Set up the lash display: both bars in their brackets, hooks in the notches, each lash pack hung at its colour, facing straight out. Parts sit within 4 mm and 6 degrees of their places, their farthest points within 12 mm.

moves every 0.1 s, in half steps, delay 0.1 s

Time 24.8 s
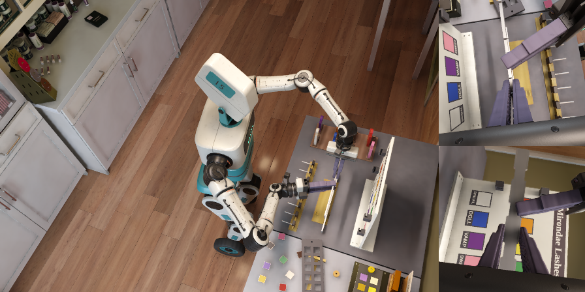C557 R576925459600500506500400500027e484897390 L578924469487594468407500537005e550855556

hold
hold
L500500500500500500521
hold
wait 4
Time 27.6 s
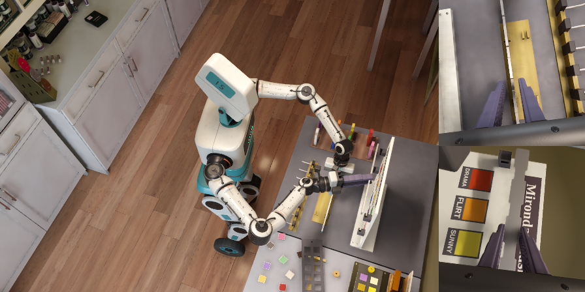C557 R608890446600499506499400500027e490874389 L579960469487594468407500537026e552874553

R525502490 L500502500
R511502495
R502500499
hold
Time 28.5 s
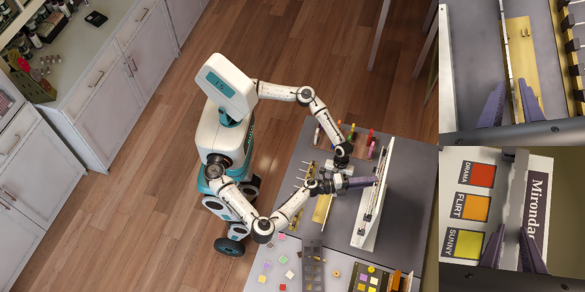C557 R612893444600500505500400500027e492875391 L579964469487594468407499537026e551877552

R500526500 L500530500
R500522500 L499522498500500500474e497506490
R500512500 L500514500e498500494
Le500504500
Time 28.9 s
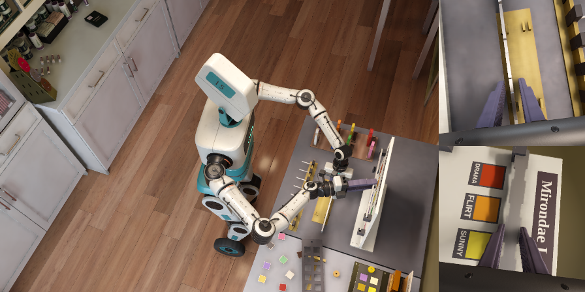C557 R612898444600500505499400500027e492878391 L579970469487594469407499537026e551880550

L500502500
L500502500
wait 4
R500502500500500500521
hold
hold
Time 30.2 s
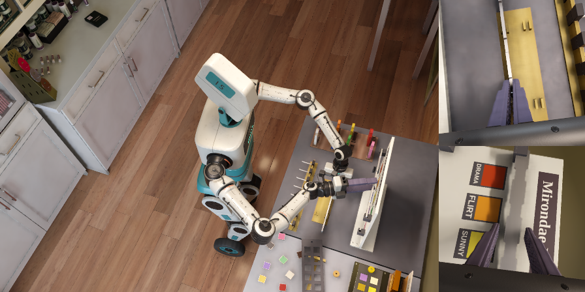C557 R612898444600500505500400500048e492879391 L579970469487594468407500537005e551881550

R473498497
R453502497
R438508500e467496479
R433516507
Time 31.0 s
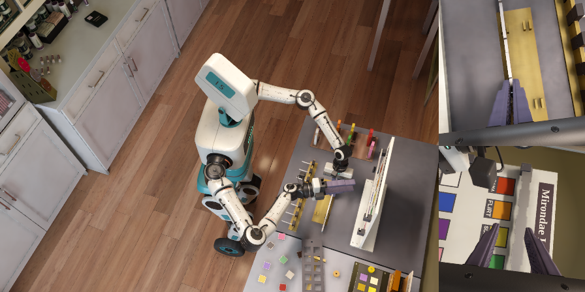C557 R589905448600500505500400500048e482882385 L579970469487594468407499537005e551881550

R423558534e495534504 L500472500
R423556534 L500440500
R425556533 L498410501e506444518
R436546527 L497394500e502432516
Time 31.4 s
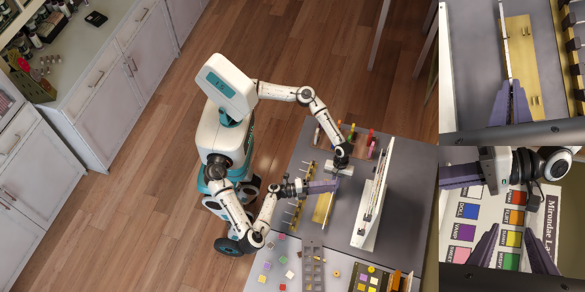C557 R572918455600500505500400500048e480890386 L579961469487594469407500537005e551877552

R454534521501500502500 L497390500e499438516
R474522512 L496392501e496444515
R491508504 L498392501500500500500e493444510
R498502501 L500406500e492454506
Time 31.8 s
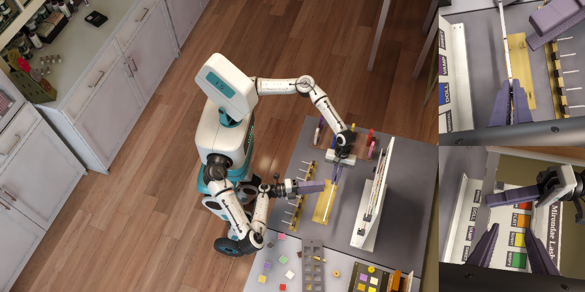C557 R563924458600500505500400500048e479897387 L578937469487594468407500537005e551863555

L499432498e492468503
L500460500e496480501
L500484500
L500496500
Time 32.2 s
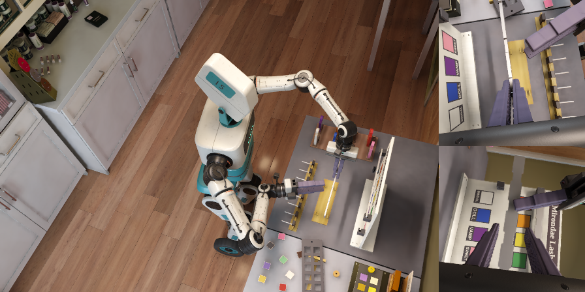C557 R563924459600500505500400500048e479897387 L578924469487594469407500537005e550855556

hold
hold
R516500501
R533502501
R541500502
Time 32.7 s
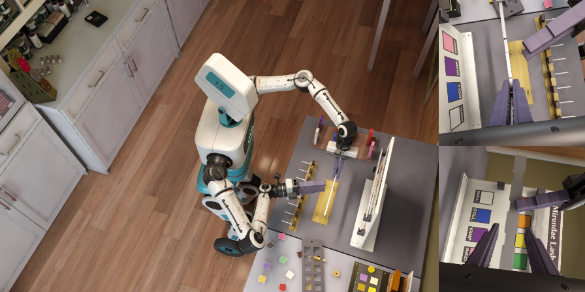C557 R566925459600500505500400500048e480897388 L578924469487594469407500537005e550855556

R541500502500498500500
R536500501
R528500502500500500470
R518500501
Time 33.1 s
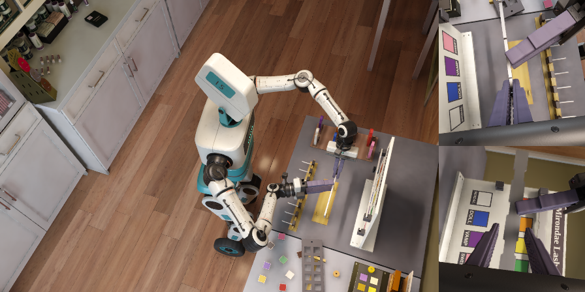C557 R574925459600500506500400500048e484897389 L578924469487594469407500537005e550855556

hold
R502500499
R500500500
hold
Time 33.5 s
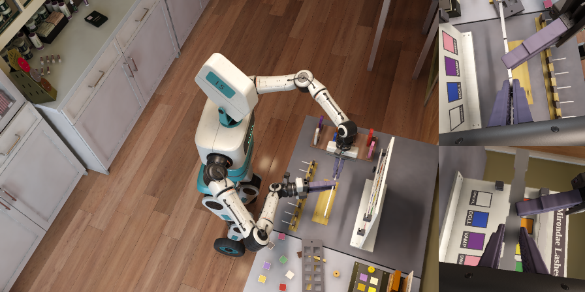C557 R576925459600500505500400500027e485897390 L578924469487594469407500537005e550855556

hold
hold
hold
L500500500500500500521
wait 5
L501492502
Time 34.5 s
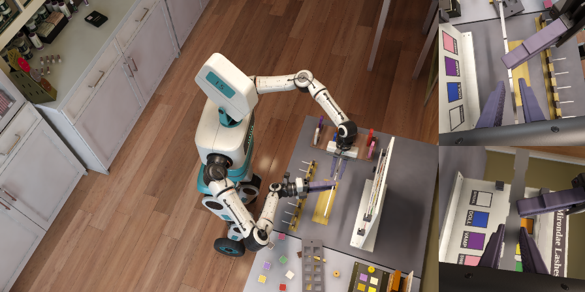C557 R576925459600500505500400500027e485897390 L578924469487594469407500537026e550855556

L503474508
R508500497 L506460515
R523502491e508490501 L504454519497498500500
R546504481e512488503 L503464520497494500510
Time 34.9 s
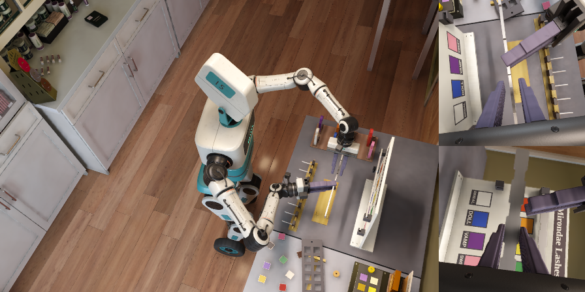C557 R577925459600500505500400500027e485897390 L579918472488594468407500537026e550853557

R567506473e514490505 L500484517497490500500
R580508467e520490510 L495506516497484500500
R586508465e525490514 L491520521496476498500
R587508464e526498518 L486528525492470496500
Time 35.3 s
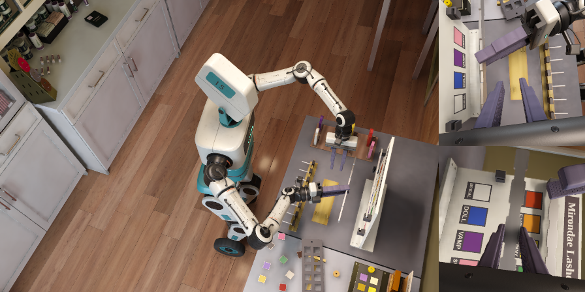C557 R593927452600500505500400500027e488894391 L578916476492593465404502527036e549849565

R585510463500502500500e527500520 L486534528490468497500
R572510470e525502521 L484536529490466497500e489480553
R552510479e520502517 L484536529492466496500
R528506487 L484534529492466496500
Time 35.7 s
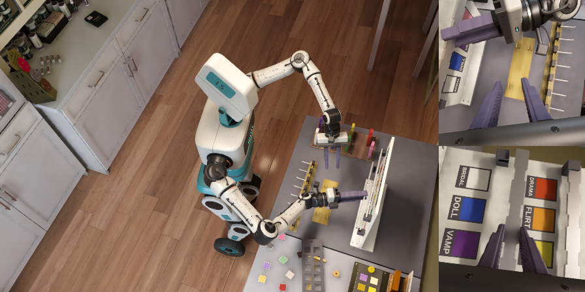C557 R610929445600500505500400500027e494894396 L575923482505591458400506502036e548846578

R511502495 L482534530492466499500
L484536532492466499500
L485536531490466497500e488482514
L485534531490466497500e495496516
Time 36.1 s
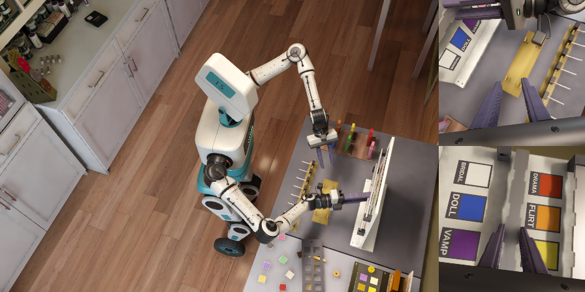C557 R612929444600500505500400500027e495894397 L571931489518587455403508476036e544840584

L484536532492466499500e503514520
L484536532492464499500e510536525
L484536532492464496500e516554528
L485534531492464496500e517564527
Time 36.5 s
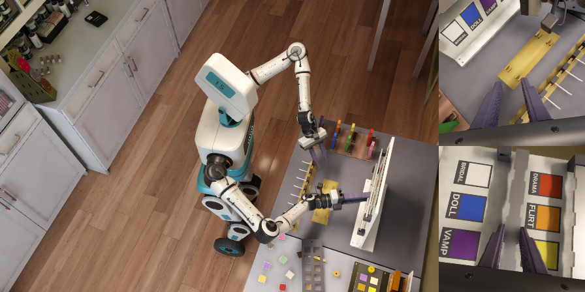C557 R612929444600500505500400500027e495894397 L567939496532584456413507451036e545843589

L488534531490464497500e514560519
L488534531490466497500
L486534532490466497500
L485534533490466497500
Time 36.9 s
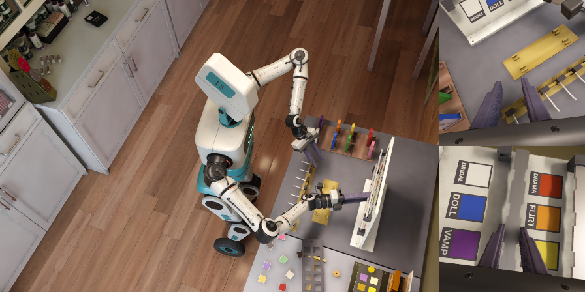C557 R612929444600500505500400500027e495894397 L564947503545580461429505430036e548856594

L483534535492466496500
L483534535492466496500
L484534532492466496500e510554483
L486530528492470496500e509544481
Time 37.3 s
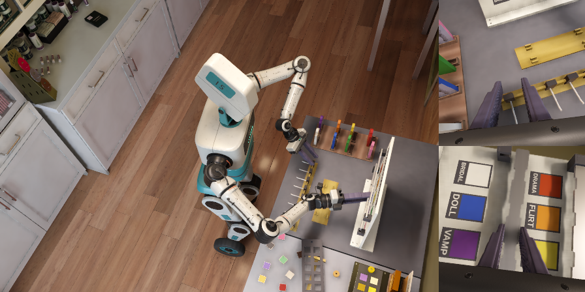C557 R612929444600500505500400500027e495894397 L561955510556576469450502413036e550869594

L488522521493478498500
L493514515497488500500
R500496500
hold
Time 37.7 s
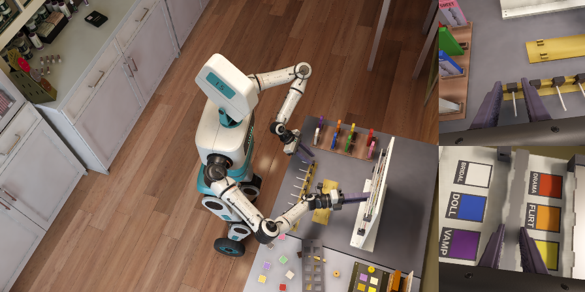C557 R612929444600500505500400500027e495894397 L559959514562574474462499407036e551877591

hold
R499508498 L503514498500498500500
R499514498 L508526497
R500518500 L509530496
R500518500 L509526496502500499478
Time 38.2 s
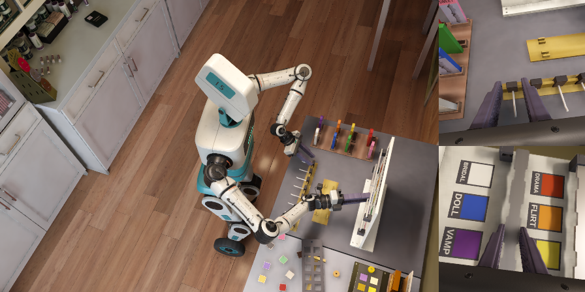C557 R612931444600500505500400500027e495895397 L559962514562574475463499407036e551879590

R500520500 L506518498
R500518500 L503508500
R501516502
R500516500
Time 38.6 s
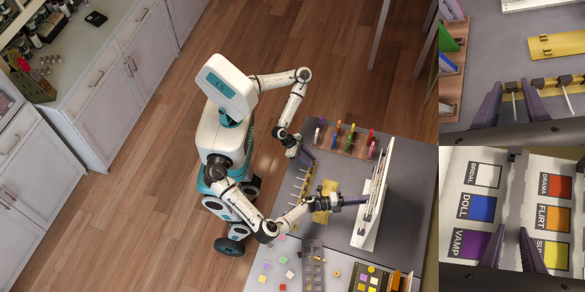C557 R612935444600500505500400500027e495898398 L561966513562574475463500407031e551882589

R499510498e502498503 L500500500
hold
R500500500500500500500
L500500500500500500504
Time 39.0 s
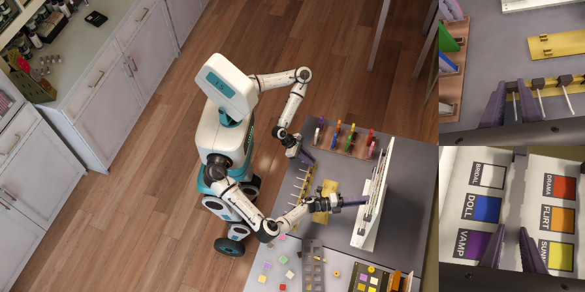C557 R612937444600500505500400500027e496898399 L561966513562574475463500407021e551881589

hold
hold
R500500500500500500521
hold
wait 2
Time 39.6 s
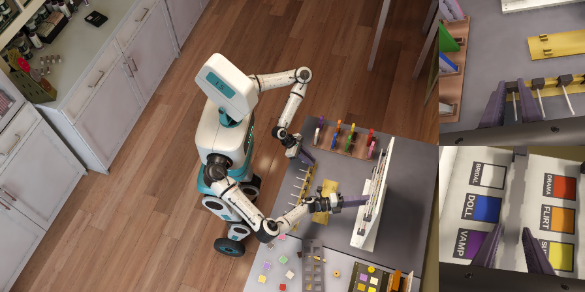C557 R612937444600500505500400501048e496898399 L561966513562574475463500407022e551881589

hold
hold
R488500501 L500490500
R467500499 L500474500
R450502497503500500488 L500460500e501470504
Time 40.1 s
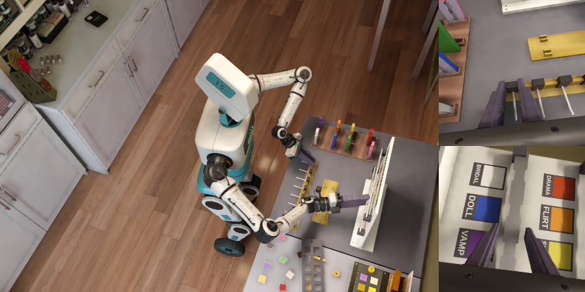C557 R610937444600500505500400500048e496898399 L561964513562574475463500407022e551881589

R440502496504502502500 L500452497e501466504
R445504496508506504500 L506454491e501468502
R459506495514508505500e487502492 L514462482e501470494
R468508496519512506500e488510494 L530466466e504472482
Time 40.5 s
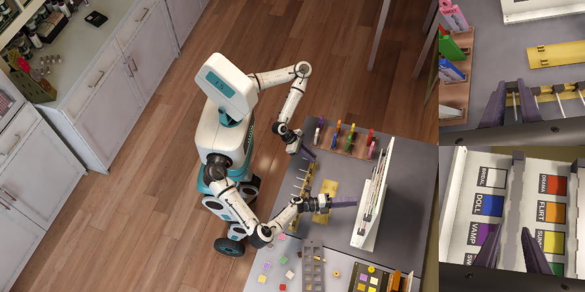C557 R598938443600502502502400496036e489898394 L562954512562574475463500407022e551874590

R466510495526516508500 L544466448e506474471
R462512493530518510500 L553462434e507472462
R461514494530520510500 L559460428e506470454
R462512495530520510500 L562460425e504472448
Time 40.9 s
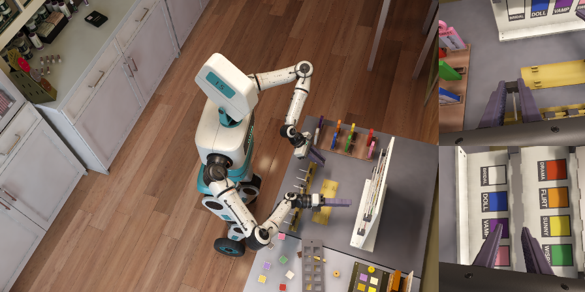C557 R590940442599510491507403475036e486900392 L572946500562574476464500407022e552868584

R462514495531520512500 L563458424500502500500
R461514494531520512500 L562458422
R460514497530518510500 L562458422500500500500
R460514497531518509500 L563458424500500500500
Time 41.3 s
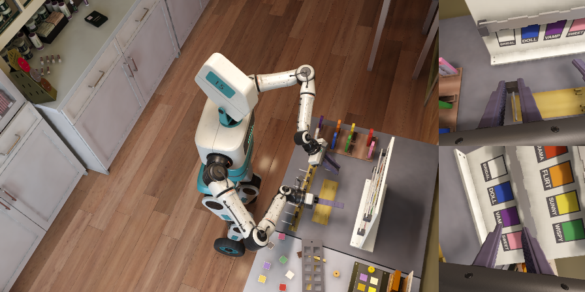C557 R582943441595522480510413452036e484903392 L586937483562575476463500407022e553863572

R460514497531520512500 L562458425e493488436
R460514497531520512500 L562460425500500500500e489490431
R460514497530520510500 L560458426e488500432
R460514497530520510500 L559466435e486504436
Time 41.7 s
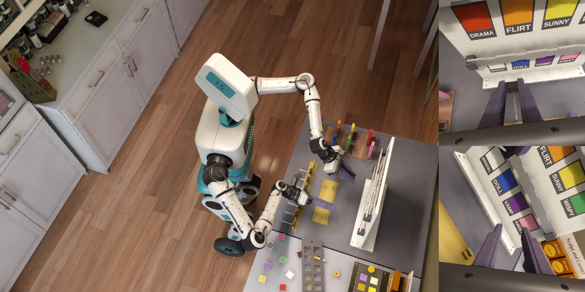C557 R573946440589536473508428431036e482905392 L600928466561576476463500407022e551861557

R460516499530518510500 L556478447
R459514498530518510500 L551490461
R459514498531520512500e491500494 L546502474
R460514499531520512500 L534506485
